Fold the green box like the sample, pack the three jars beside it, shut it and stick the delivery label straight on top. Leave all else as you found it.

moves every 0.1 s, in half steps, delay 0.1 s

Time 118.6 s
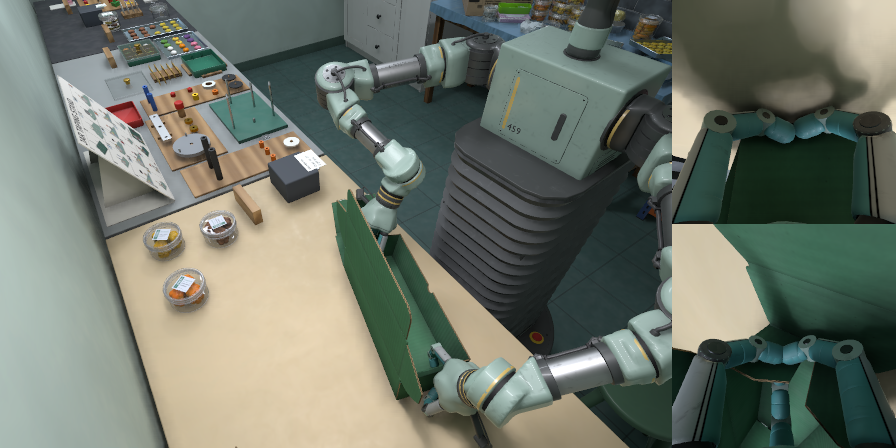C546 R511693412459587473591540492000t500493631i505502631m488502633e498621483 L547703334485589543431521431026t500519626i506505623m469480633e619622322

L506532502i488499495
L506538502
L506544502
L508548503
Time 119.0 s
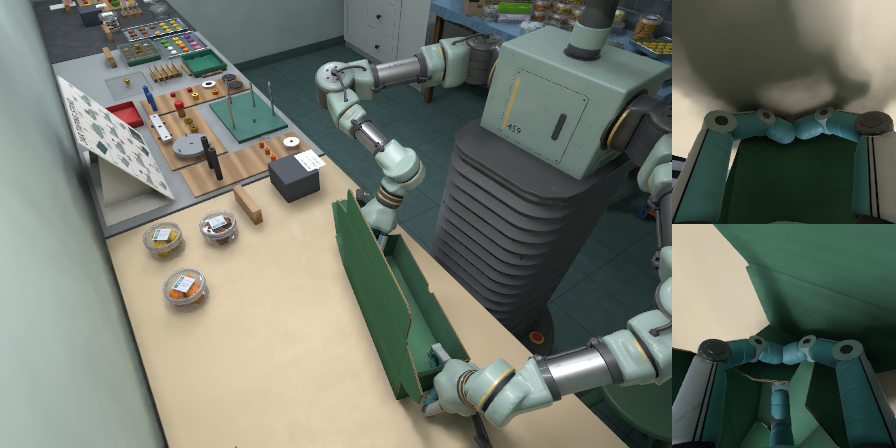C546 R511693412459587473591540492000t500493631i505502631m488502633e498621482 L547703334485589543431521431026t500518626i506505622m469480633e619623323

L508548503
Rt500515488i481490480
hold
L508548503
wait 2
L508550503
L508554503
hold
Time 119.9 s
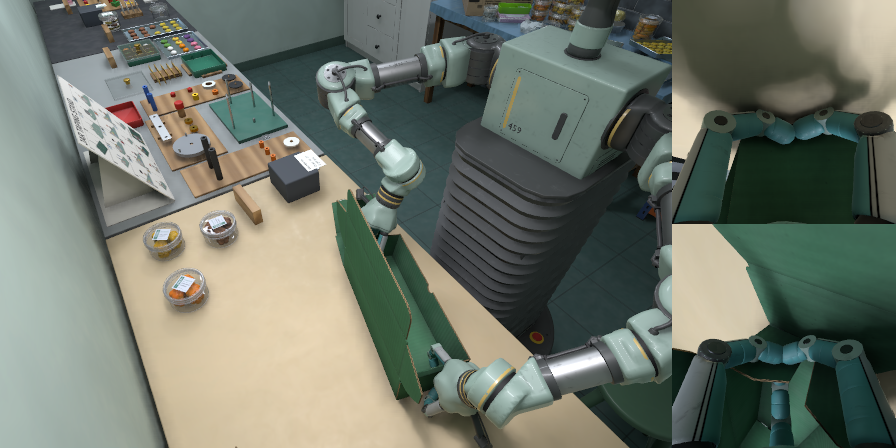C546 R511693412459587473591540492000t500493631i505502631m488502633e498621482 L547703334484589543431521431026t500518625i505505622m469479633e619623323

hold
L509548501497504493500
L509542501
L510534500496504492500i488499496
L508528499495502494500
L510522497493502493500
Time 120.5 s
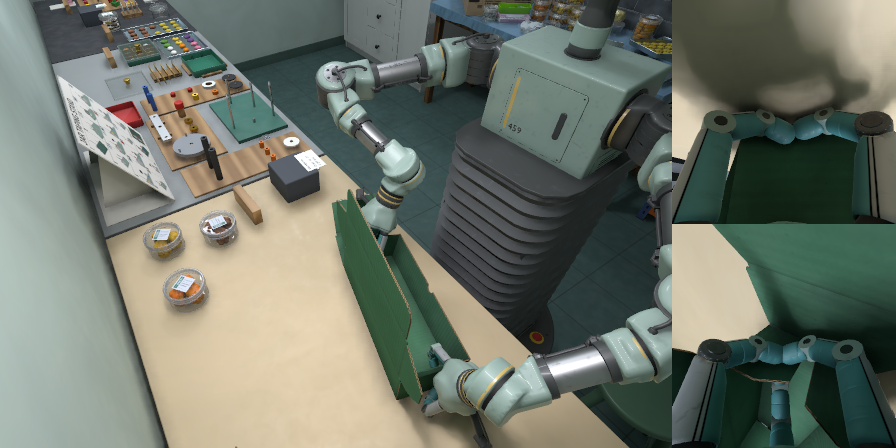C546 R511693412459587473591540492000t500493631i505502631m488502633e498621482 L547703334485589542431521431026t500518626i505505622m469480632e618622323

L510514497
L508508496492502494500m528518486
L508504496
L508504496
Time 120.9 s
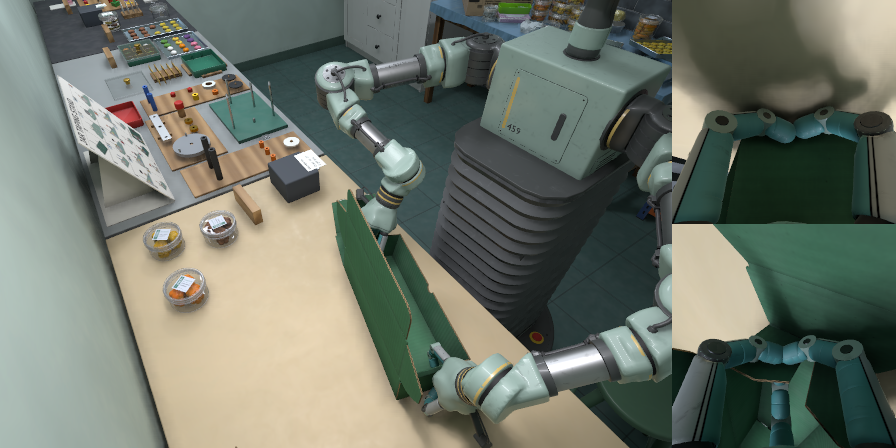C546 R511694412459587473591540492000t500493631i505502631m488502633e498621483 L547702333487591540431521431026t500519627i505505623m469480633e618621323

Li488498493
L508506496
hold
hold
L508514496
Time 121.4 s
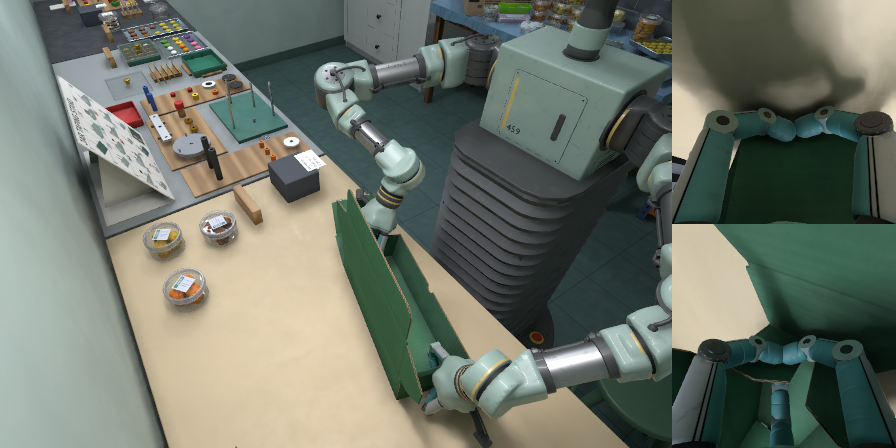C546 R511693412459587473591540492000t500493631i505502631m488502633e498620483 L547702333488591539431520431026t500519627i506506624m469481633e618620322

L508520496
L508526496
L508530496
L509530494
hold
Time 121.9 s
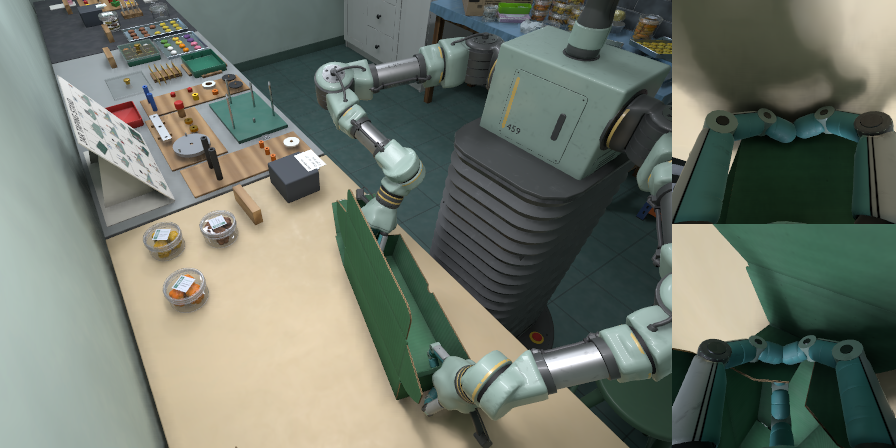C546 R511693412459587473591540492000t500493631i505502631m488502633e498620482 L547702333487591539431520430026t500519627i505506623m469481633e618621322

Li488498495
L509528494
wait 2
L508534496
L508540496
L508546496t500496499
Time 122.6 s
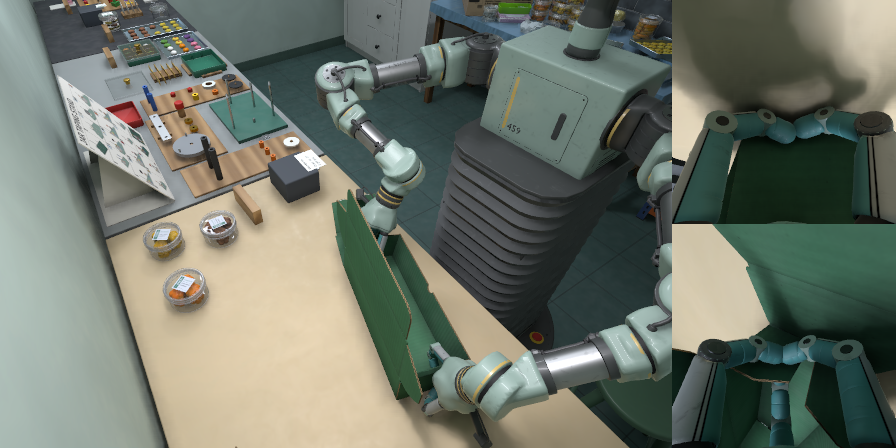C546 R511693412459587473591540492000t500493631i505502631m488502633e498621482 L547703333487591539431520430026t500518627i505505622m469480632e618621323

L509552494
Li489499496m528518487
R500500497500500500500 L500502497500500500500
hold
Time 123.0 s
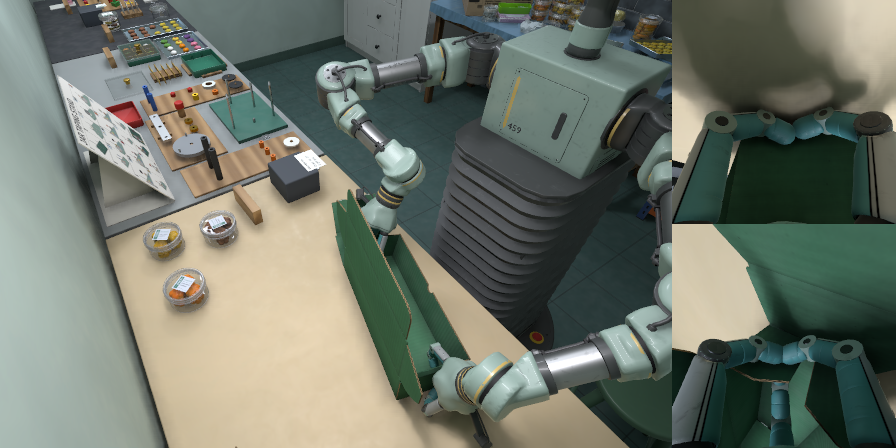C546 R511693412459587473591540492000t500493631i505502631m488502633e498621482 L547703333486591539431519430025t500518626i505505622m468480632e618622323

hold
Li488499494
Lt500496498
hold
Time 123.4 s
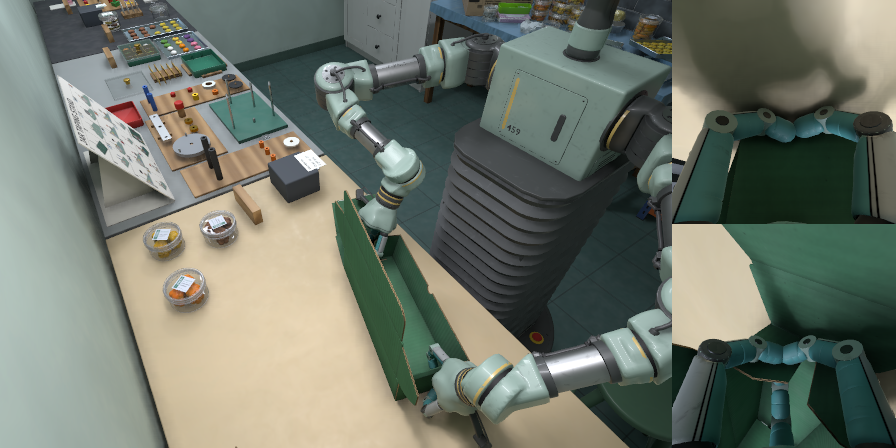C546 R511693411459587473591540492000t500493631i505502631m488502633e498620482 L547702333486591540431520430026t500519628i506505624m469480633e619621322

L502512501
L503518500
L503524500
L504530501
L504532501
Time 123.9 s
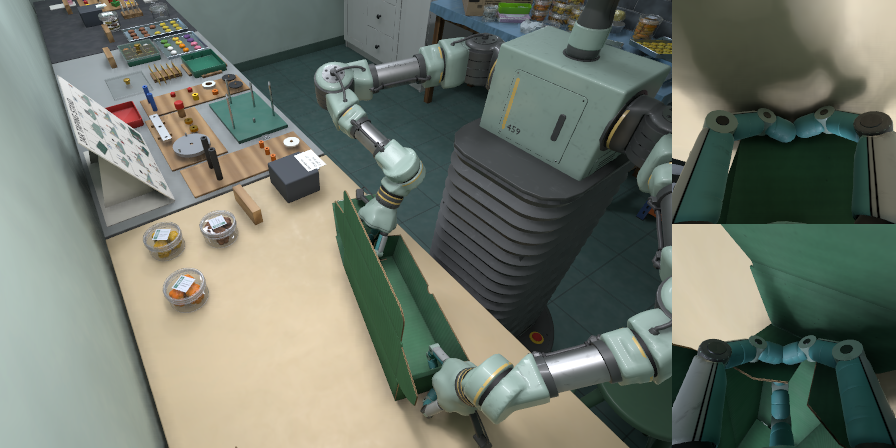C546 R511693411459587473591540492000t500493631i505502631m488502633e498620482 L546702333485591540431520430026t500519627i505505623m469480633e619621322

R500504500
L504530501
hold
hold
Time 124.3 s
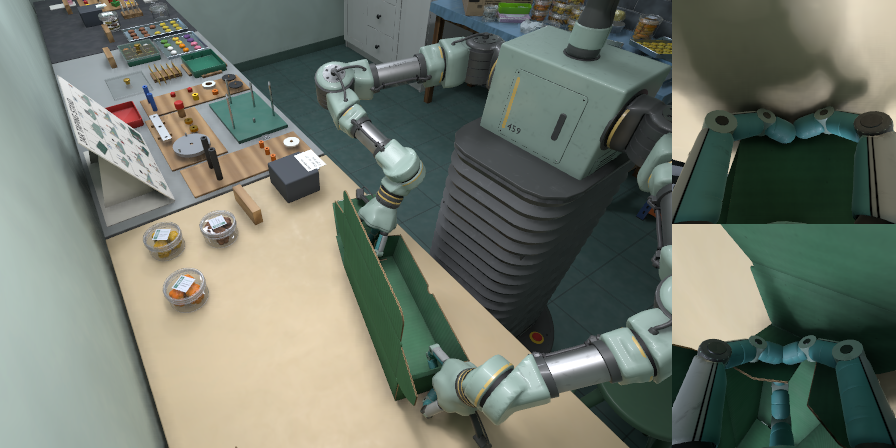C546 R511693411459587473591540492000t500493631i505502631m488502633e498620482 L546703333485590540431519430026t500518626i505505623m469480632e619622322

L504536501
L504542501
L504548501
L504552501i488499496
L504554501
Lt500497500
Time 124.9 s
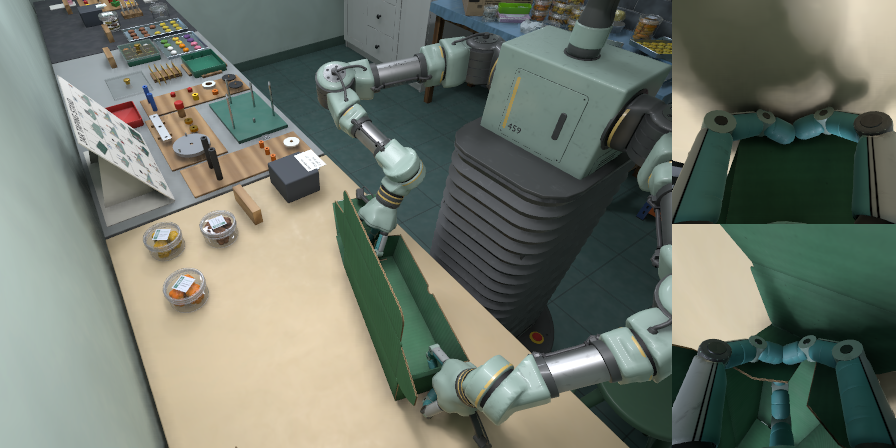C546 R511693412459587473591541492000t500493631i505502631m488502633e498621482 L546703333484590540431519430025t500518626i505505622m470479632e618622323

hold
hold
L507546500496502495500
L507538497495502494500
L507530497492502494500
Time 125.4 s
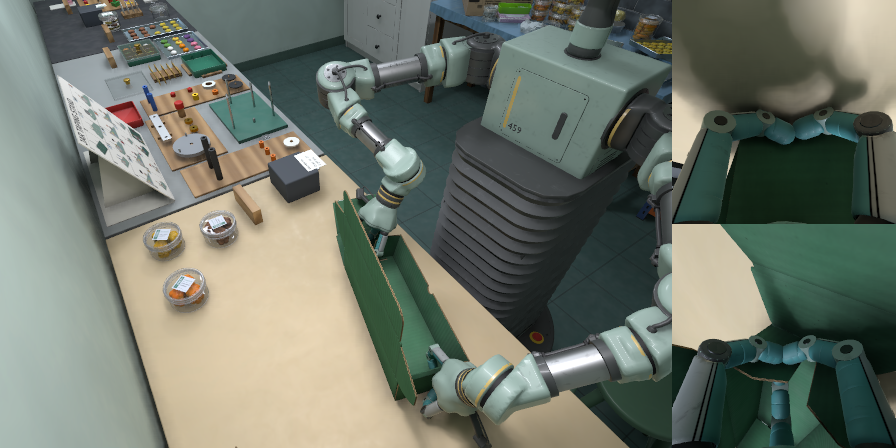C546 R511693412459587473591541492000t500493631i505502631m488502633e498621482 L546703333484591539432519430025t500518626i505505622m470479632e618622323

L508524496492502494500
L508516496490502493500
L506510495490502493500
L506510495i488499495
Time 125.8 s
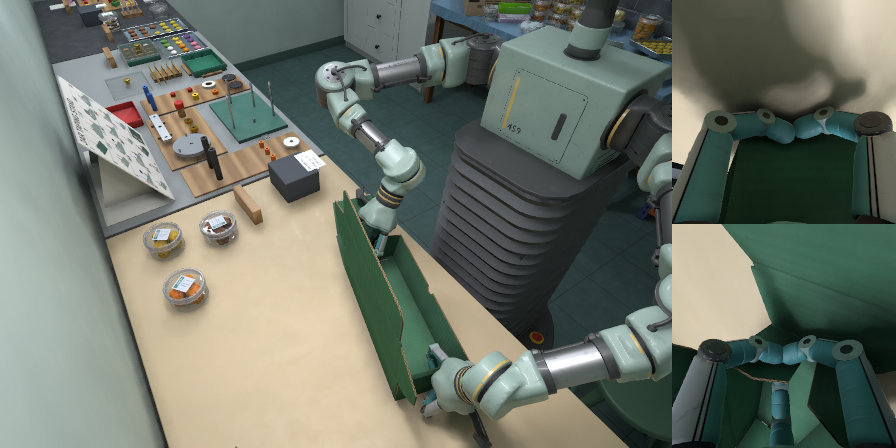C546 R511693411459587473591540492000t500493631i505502631m488502633e498620483 L546703333486592537432518429026t500518627i506505623m470480632e618620323

Lt500496498
Li487499493
hold
hold
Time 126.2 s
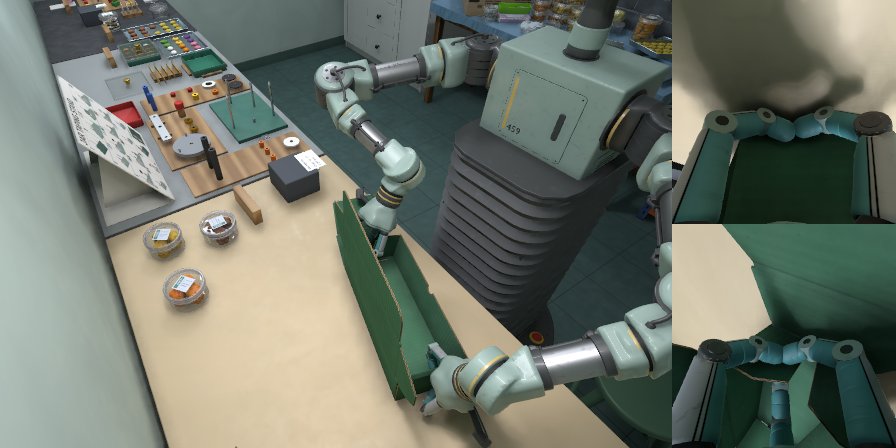C546 R511693411459587473591540492000t500493631i505502631m488502633e498620482 L546702333488593535432518429026t500518627i506505624m470480632e618620323

L506520495
L506526495
L506532495
L506538495
hold
L507536493i488499495
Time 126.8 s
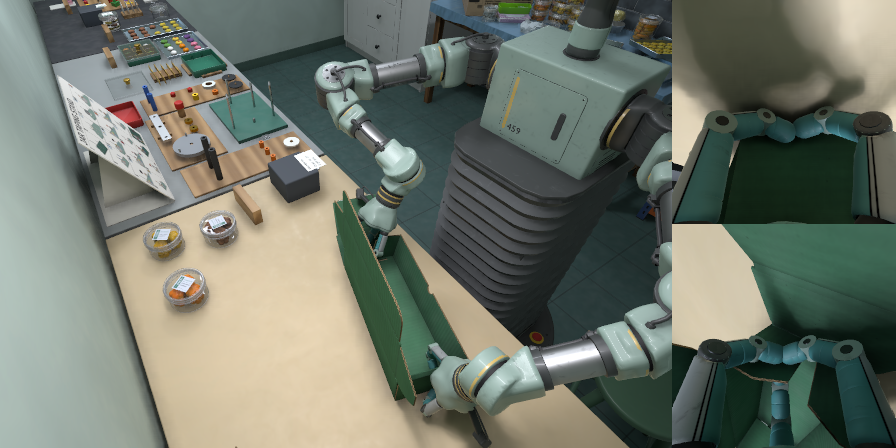C546 R511693411459587473591540492000t500493631i505502631m488502633e498620482 L546703333487593536432517429025t500518627i505505623m470480631e618620323

hold
hold
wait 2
R500500497 L500500497500500500500
hold
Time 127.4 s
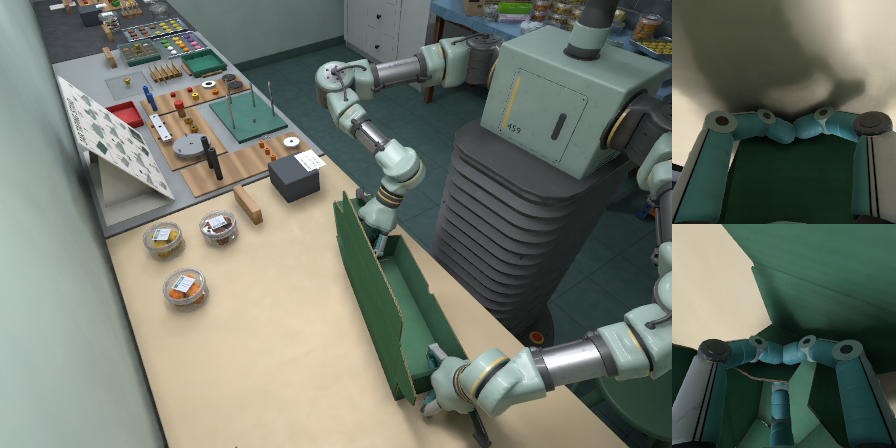C546 R511693411459587473591540492000t500493631i505502631m488502633e498620482 L546703333486592536432518429025t500518627i505505623m469480631e618621323

hold
Li487498493
hold
Li487498492
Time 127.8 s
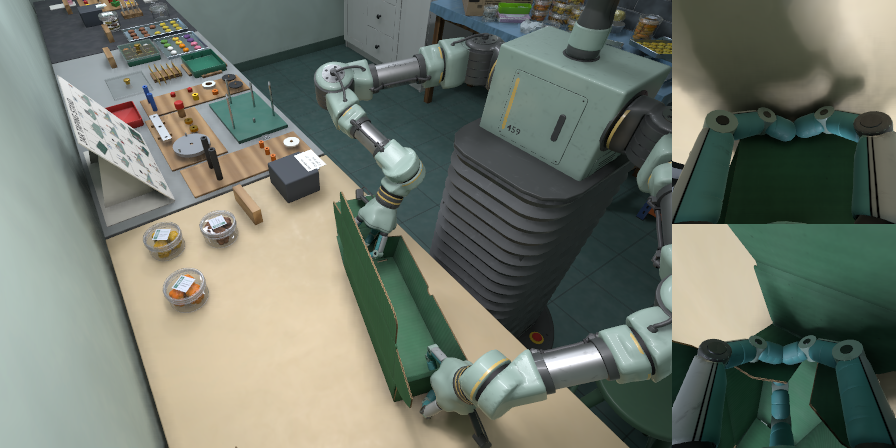C546 R511693411459587473591540492000t500493631i505502631m488502633e498620482 L546702332486592536432518429026t500519628i506506624m470480633e618620322

hold
L503510502
L503516502
L503522502
L503528502
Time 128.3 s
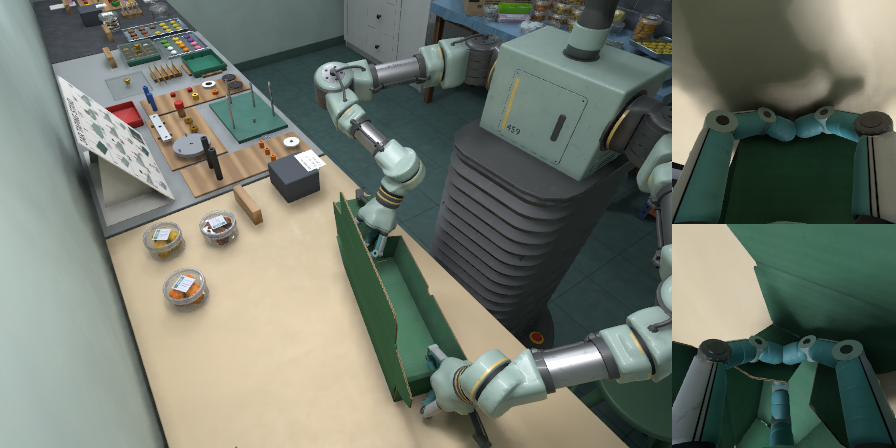C546 R511693411459587473591540492000t500493631i505502631m488502633e498620482 L546702332486592536432518429026t500519627i506506624m470480632e618620322

L504530501i487498493
L504530501
hold
Li488498495
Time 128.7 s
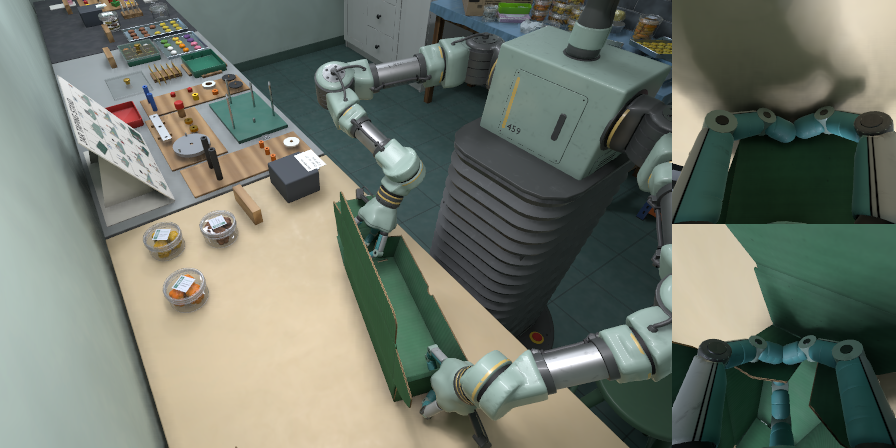C546 R511693411459587473591540492000t500493631i505502631m488502633e498620482 L546703332485592537432517429025t500518626i506506623m470480632e618621323

Lt500496499
hold
hold
L504524501
L504518501
L504514501
L504510501
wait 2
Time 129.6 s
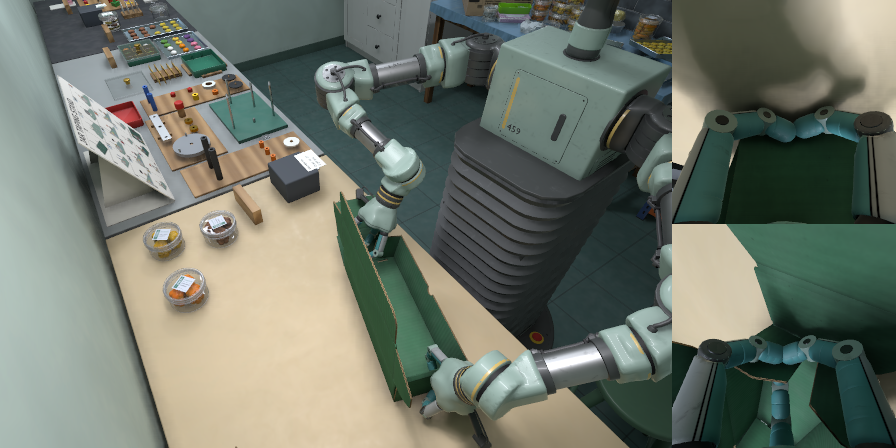C546 R511693411459587473591540492000t500493631i505502631m488502633e498620482 L546702332486592537432518429026t500519627i506506624m471480632e618621322

hold
Li487498493
L503512502
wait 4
R502506501e501498496 L503508502t500498499i494500497m514510495
R502510501e501494491 L503504502t500500499i499500500m501501501
R502514501e501496491 Lt500501500i501499500m500500502
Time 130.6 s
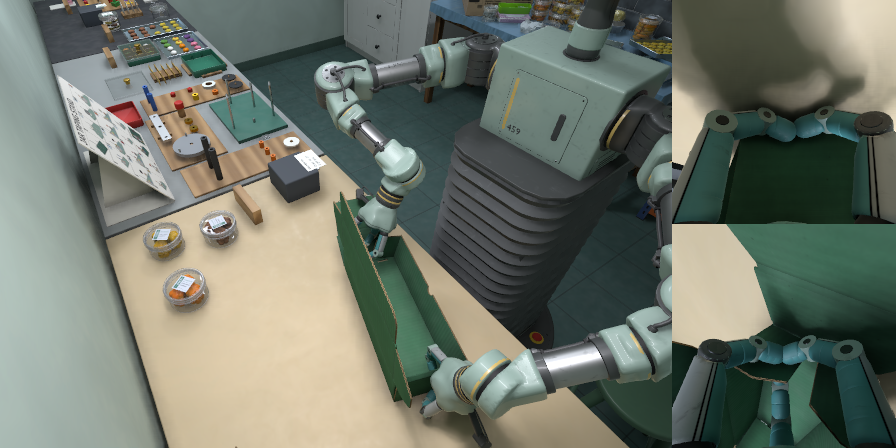C546 R511693411459587473591540492000t500493631i505502631m488502633e498619482 L546702332486592536432518429027t500519627i506506624m470480633e618620322

R502516501e500496493 L504504501t500503500i502498500m499499504
L506496499500504497500t500504501i504497500m499499505
L504484498498506496500t500508502i512491503m496498509
L503474495498510496500t500510508i525481517m492497511
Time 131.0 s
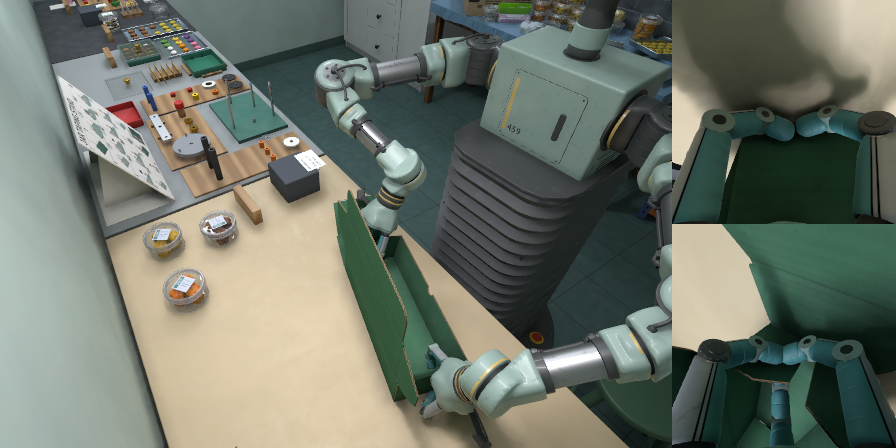C546 R512694411459587472591540492000t500493631i505502631m488502633e498618481 L546703332487592536432518429032t500522628i508505624m466477637e618620322

L502470497498510496500t500513512i522481516m489496510
L503468495t500510510i517484512m490498507
L505468496500502497500i508491504
L505470496500496497500t500503503i504495502
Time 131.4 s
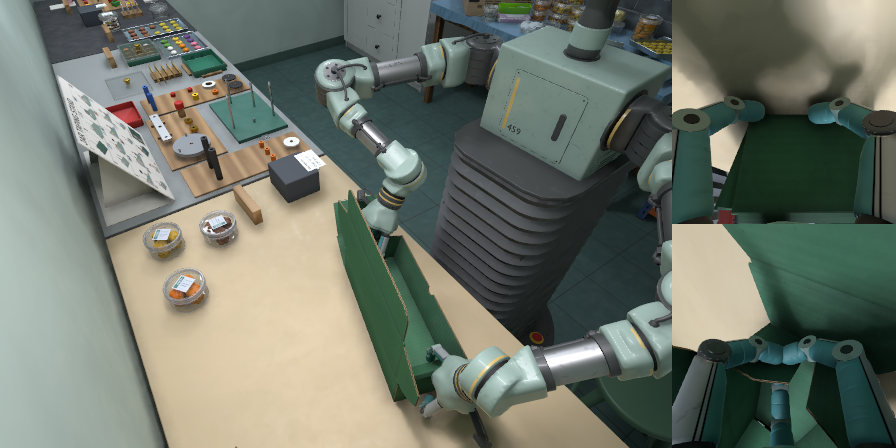C546 R512694411459587472591541492000t500493631i505502631m487502633e498618481 L547698331490593536428519433070t500537640i532484641m452472649e617617323

L505470496501492496500t500503502m502502500
L507478500503484492500t500501500m504503499
L509484501505474489500t500501500m505503498
L512490504506466487500m505503498
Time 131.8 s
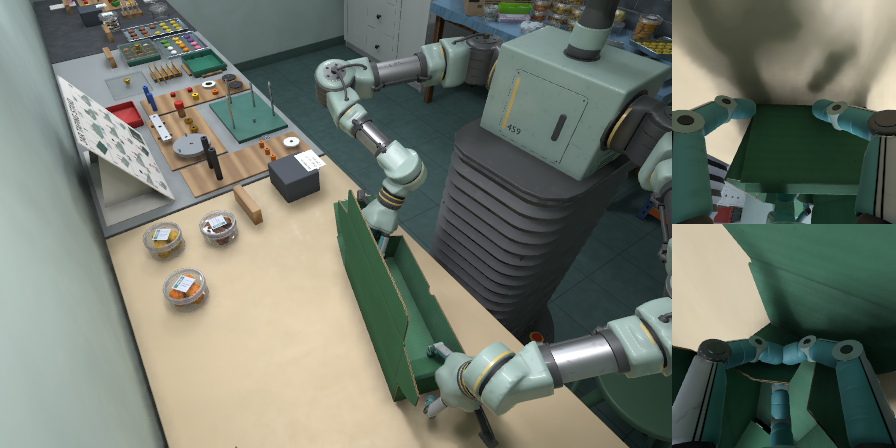C546 R512694411459587472591541492000t500493631i504502631m487502633e498618481 L548694330491593536431520430073t500539642i534481642m451473650e618615322

L514494508509460484500m505502498
L516496509510456483500m504502498
L515498510510454483500m504502498
L515498510510454483500
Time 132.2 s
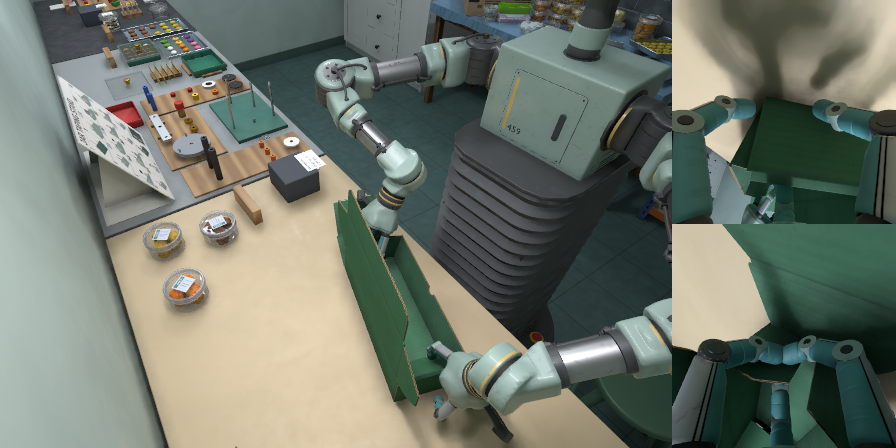C546 R512694411459587472591541492000t500493631i504502631m487502633e498618481 L550693331491592538452530418071t500539642i534481642m456475647e621614321

L514498512510456483500m503501499
L512496511511456481500
L511496512511458481500
L508496510508470486500m503502500
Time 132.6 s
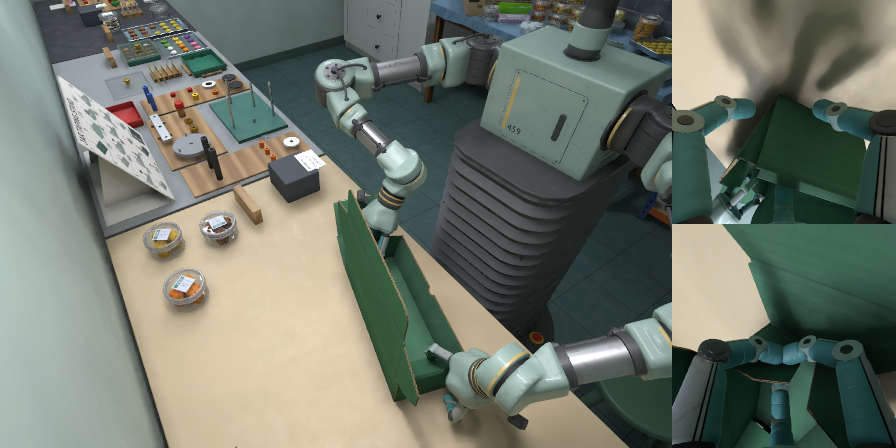C546 R512694411459587472591541492000t500493631i504502631m487502633e498618481 L552693333490591541473537411070t500539642i534481642m457474646e623614320

hold
Lm502503500
L502498501
L502498501500498500500
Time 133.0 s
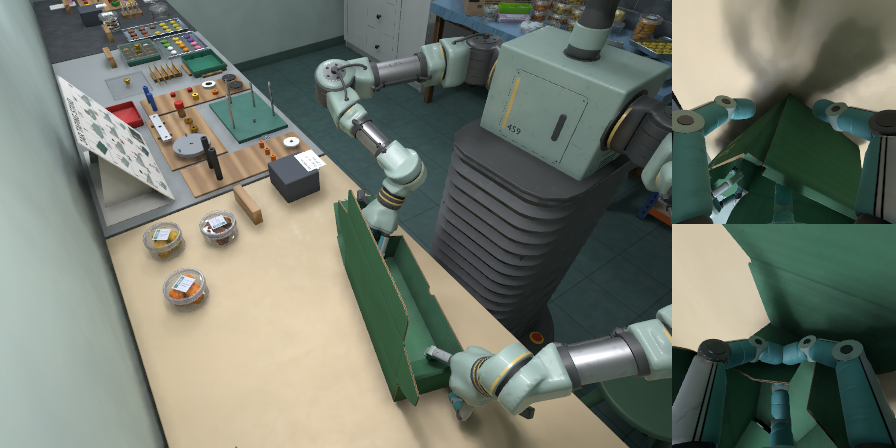C546 R512694411459587472591541492000t500493631i504502631m487502633e498618481 L553693334490590542488541410070t500539642i534481642m457474646e624614320

hold
hold
hold
L499498502t500496497i493504491m500501501
L497498505t500489491i490505491
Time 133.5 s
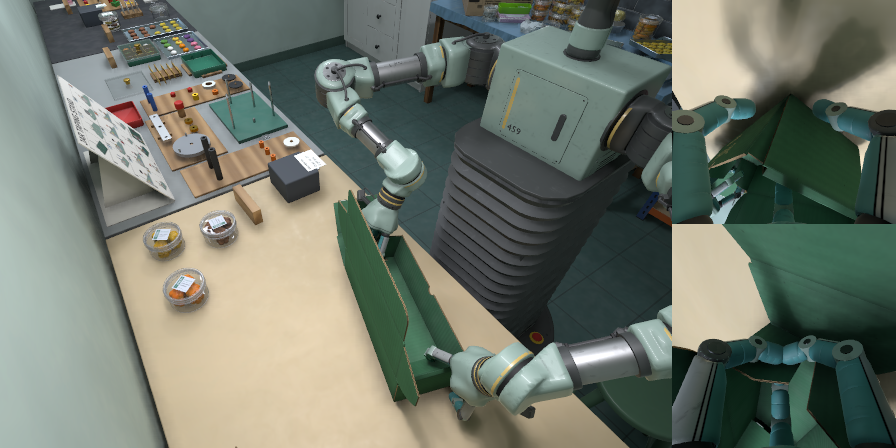C546 R512694411459587472591541492000t500493631i504502631m487502633e498618481 L553693334490590542488541410070t500539642i534481642m457475646e624614320

L494498505t500488495i494503500m510506499
L493500507t500490498i488506500m523514494
L491500509t500486497i480511494m535521487
L494500508500498500500t500487496i478513489m532519487
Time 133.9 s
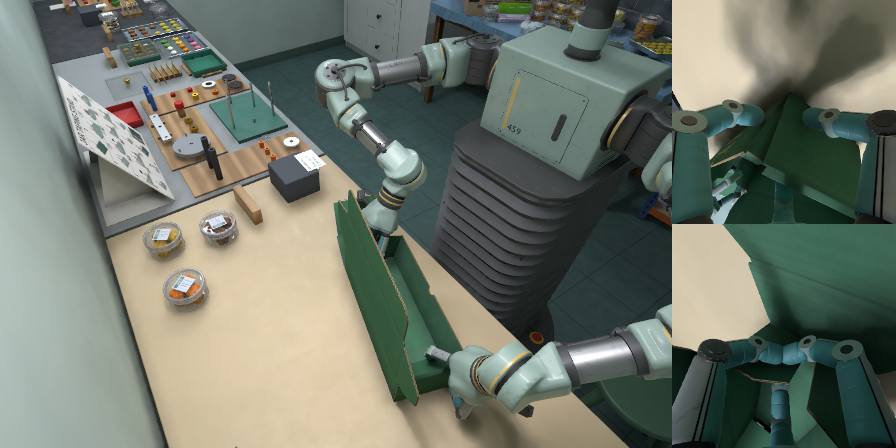C546 R512694411459587472591541492000t500493631i504502631m487502633e498618481 L552693335489590542488541410050t500527636i525485638m464478646e623614320

L493498507t500489495i481510482m527517483
L493498507t500489490i482507480m522515484
L491498509t500488485i483506481m519515485
L493498510i485504485m515516489
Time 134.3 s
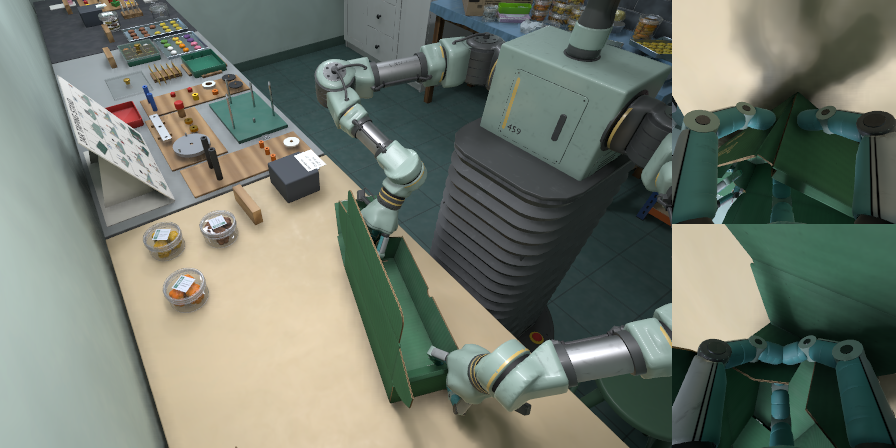C546 R512694410459587472591541492001t500493631i504502631m487502633e498618481 L551693335488590542489541409030t500524634i518493633m480483640e623615320

L493496510t500488490i488504489m512517491
L491496509t500490494i490503492m510517493
L490496510t500494498i495500496m503514497
L490496510t500498499i500497499m496511500
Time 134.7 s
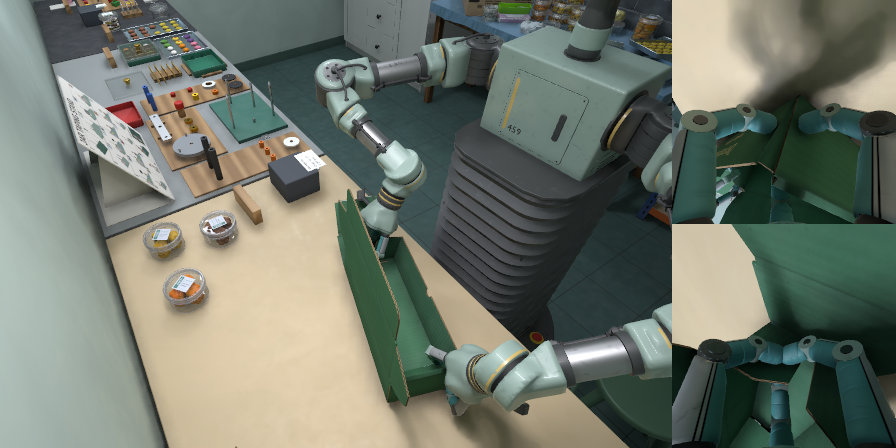C546 R512694410459587472591541492001t500493631i504502631m487502633e498618481 L550693335488590542489541410030t500524630i517494630m481483639e622615321

Lt500499500i504495500m491508501
Lt500499500i506494502m490504502
Lt500496498i501498499
Lt500490495i493503495m506506497
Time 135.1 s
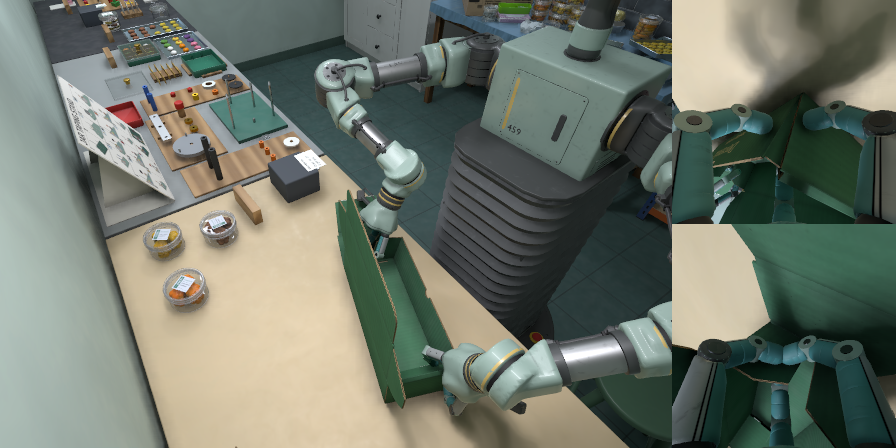C546 R512694410459587472591541492001t500493631i504502631m487502633e498618481 L550693336489590542489541410037t500529632i520489630m474487640e622615321

Lt500484492i484508489m520512490
Lt500483491i485508489m523513487
Lt500485494i489507494m517510487
Lt500486495i496502503m511510489
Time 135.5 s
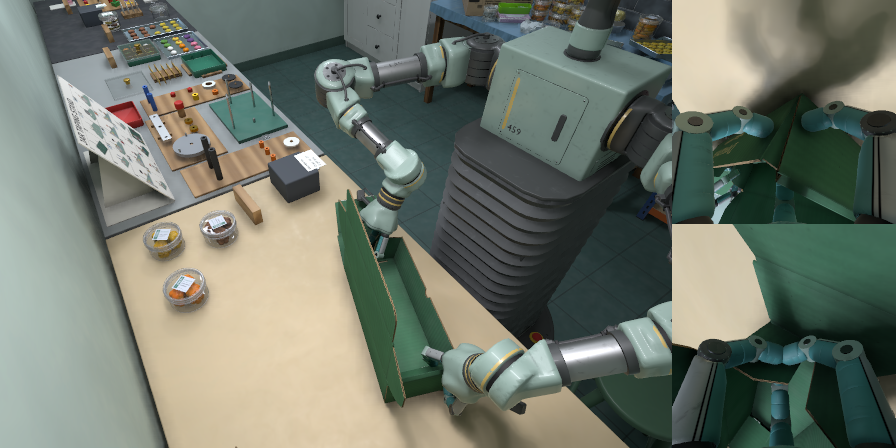C546 R512694410459587473591541492001t500493631i504502631m487502633e498618481 L550693335489590542489541409032t500527631i517490628m477487640e622615321

Li493505502m508511491
L496496509i493504502m505511493
Lt500486493i493504502
Li492503502
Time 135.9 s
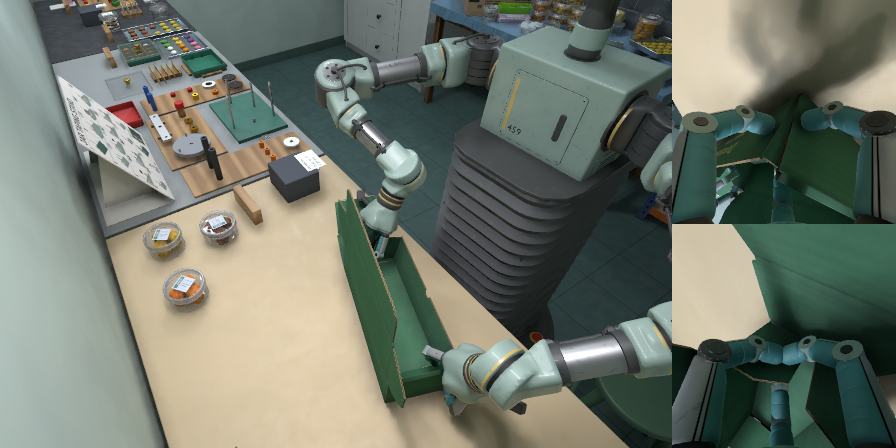C546 R512694410459587473591541492001t500493631i504502631m487502633e498618481 L550693335489590542489541409030t500527632i516491632m480486637e621614321

Li492503502m504512495
hold
hold
hold
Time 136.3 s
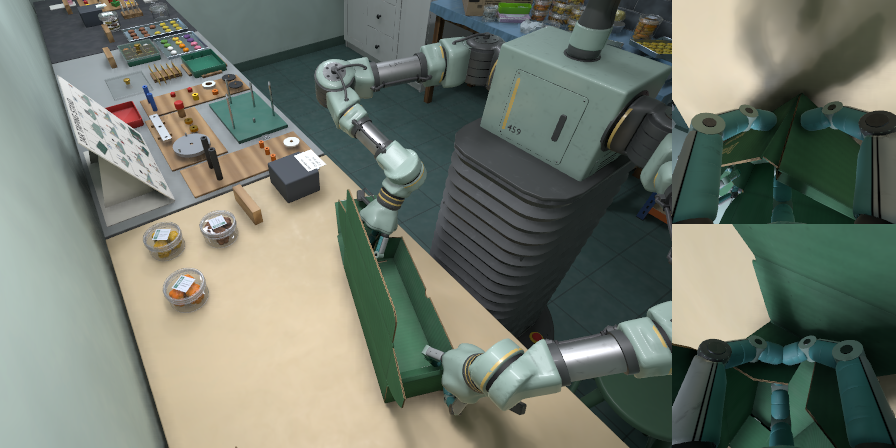C546 R511694410459587473591541492001t500493631i504502631m487502633e498618481 L550693335489590542489541409030t500526632i515492638m479486637e621614321

hold
Li492503501m491495499
Li491503501m486493503
Li491502501m483493504
R501510506 Li492504501m482495503
Li493505501m481495502
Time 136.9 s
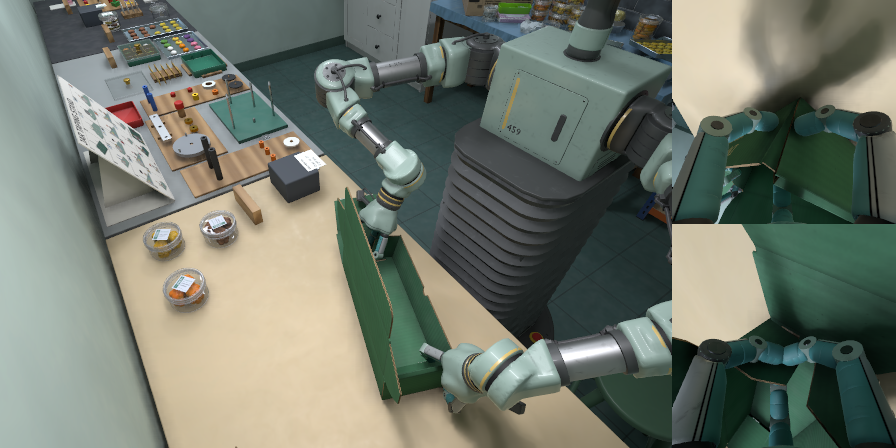C546 R511694411459587473591541492001t500493630i504503630m486500633e498618481 L549693335489590542489541409032t500518628i510492641m465478640e621614321

Li494507500m484495500
Li494508500m493498500
hold
hold
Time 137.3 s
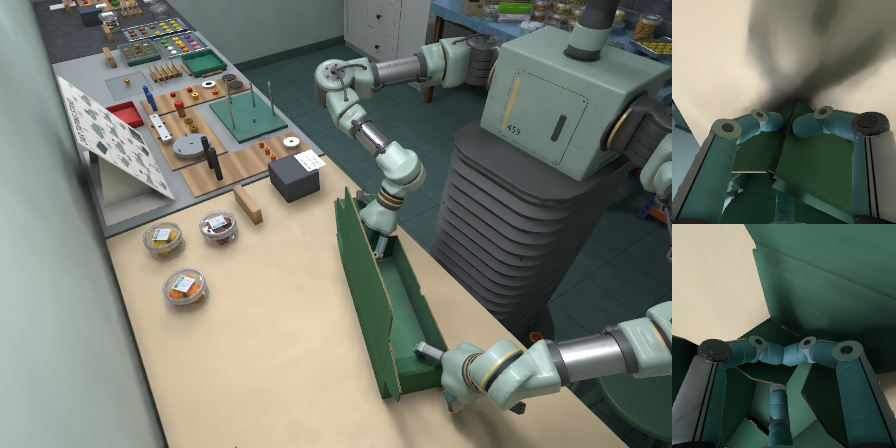C546 R511694411459587473591541492001t500493630i504503630m486500633e498618481 L549693336489590542489541410041t500518628i508496645m450473641e621614321

hold
Li498499502m507502505
Li495499501
Li493499501
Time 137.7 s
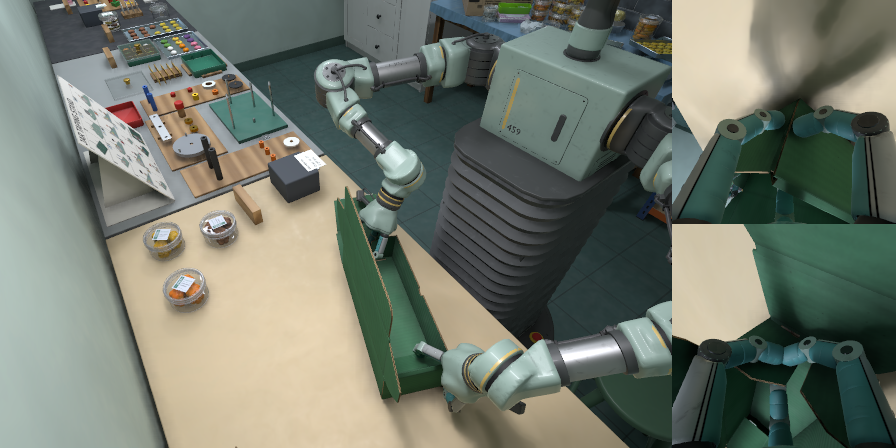C546 R511694411459587473591541492001t500493630i504503630m486500633e498618481 L549693335489590542489541410039t500518628i508496647m451472643e621615321

Lm502503501
Li492501498m500502500
Lt500497498i492502495m499502500
Li496500497
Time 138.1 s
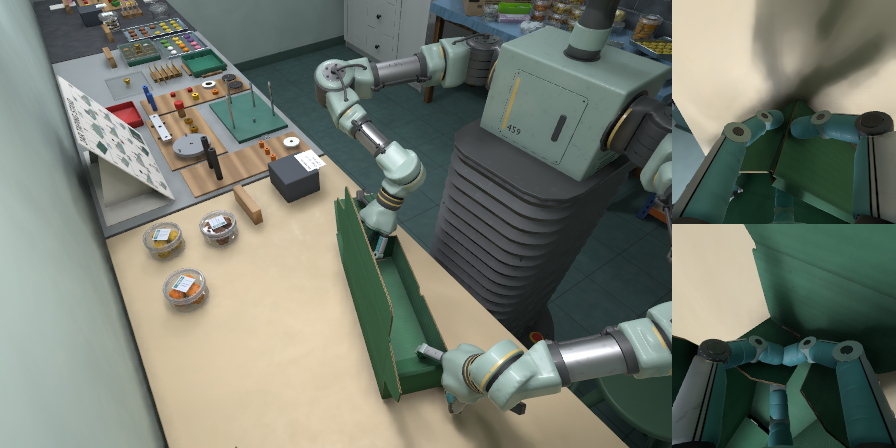C546 R511694411459587473591541492001t500493630i504503630m486500633e498618481 L549693335489590542489541410035t500515627i507496649m454474645e621615321

hold
hold
Li500500498
Lt500499508i499501497m510504502
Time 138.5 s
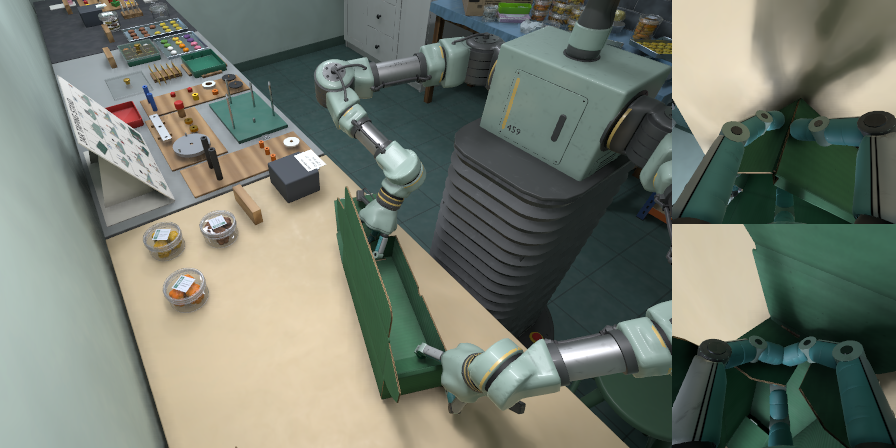C546 R511694411459587473591541492001t500493630i504503630m486500633e498618481 L549693336489590542489541410035t500515627i507496647m453474645e621615321

Lt500493507m512506502
Lt500491503i497503495m510505501
Lt500491499i494504496m504504501
Lt500493497i492505495m499503500
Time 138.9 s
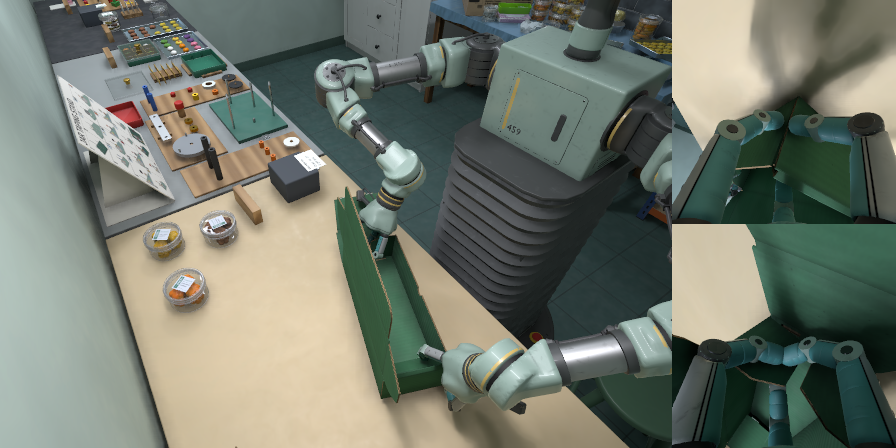C546 R511694411459587473591541492001t500493630i503503630m486500632e498618481 L549692335489590542489541409029t500513634i508496645m461477647e621614321

Li490506496m498503500
Lt500493497i491506498m497503500
hold
hold
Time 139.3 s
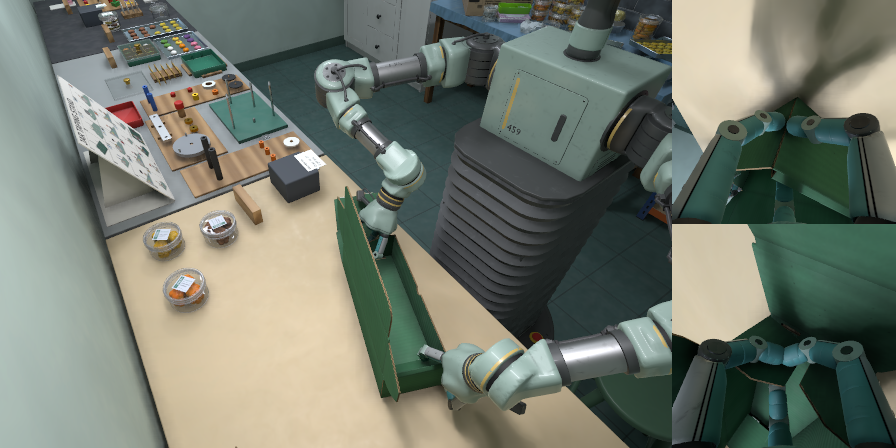C546 R511694411459587473591541492001t500493630i503503630m486499632e498618481 L549693335489590542489541409027t500512635i505497646m459478648e621614321

hold
L496504509502502501500t500508503i493504487m505500499
L494506508503504502500t500521505i487508478m513505497
L493508507503506502500t500516504i483510475m520509495
L494504501503506502500t500503500i490505487m516510496
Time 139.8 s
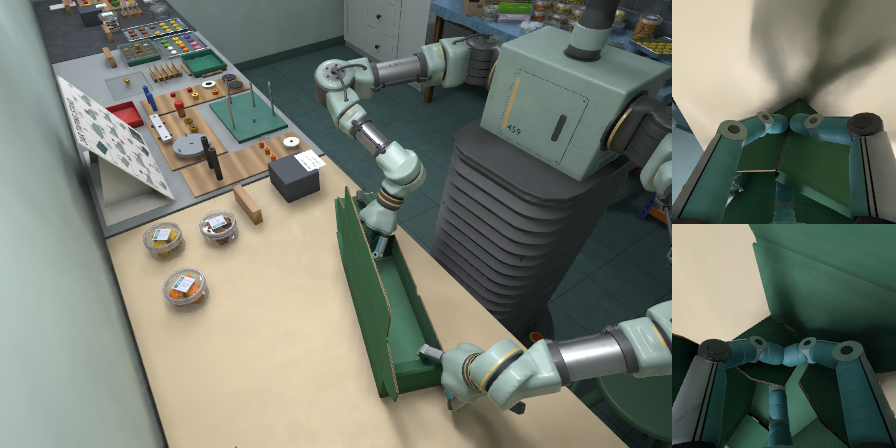C546 R511694411459587473591541492001t500493630i503503630m486499632e498618481 L549693336489590543488542410029t500525639i498502633m465480646e621615321

L497504498503506502500t500497497i493504492m514508496
L498504496505506503500i495502496m511506497
L498506496505506503500
L498508496503506502500
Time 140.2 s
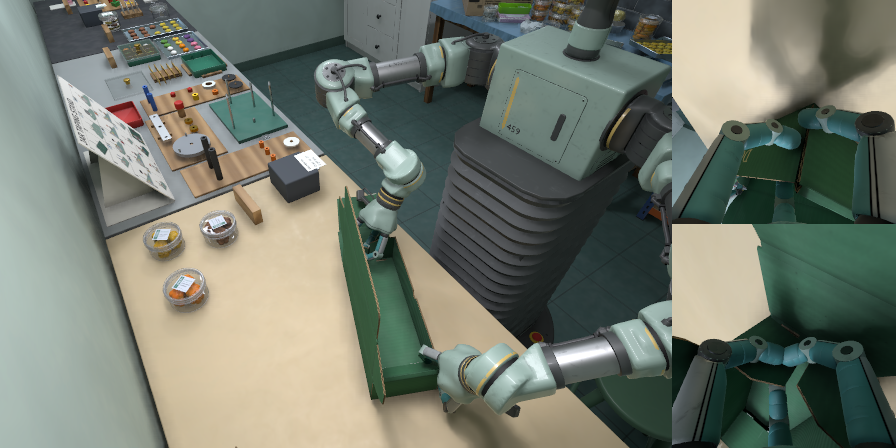C546 R511694411459587473591541492001t500493630i503503630m486499632e498618481 L548694336489589545484543411027t500524637i494505626m471485645e620616322

L498508496503506502500
L498508496503506502500
L498510496503506502500t500501500
L498510496503508502500
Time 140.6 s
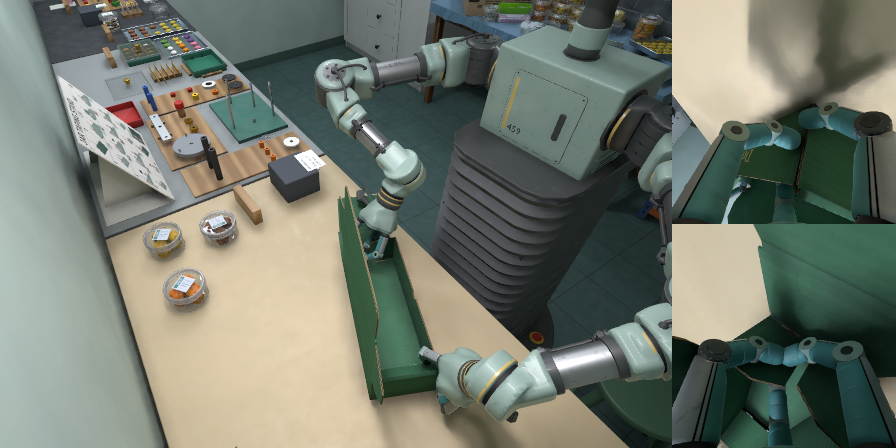C546 R511694411459587473591541492001t500493630i503503630m486499632e498618481 L548694336489587548481545413028t500525636i493504627m471485645e619618322

L500510497
L498510499502506501500
L498510499502506501500
hold
